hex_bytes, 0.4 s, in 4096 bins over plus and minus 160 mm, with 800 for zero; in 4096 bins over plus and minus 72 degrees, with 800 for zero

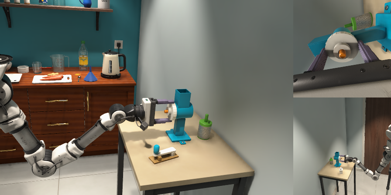R 129 447 996, 97 0 25, -1 100 3, 76. Base. Camera 1417, 2 37 93, 100 -7 0

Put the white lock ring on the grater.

8007FF8007F6802CB955E800800800
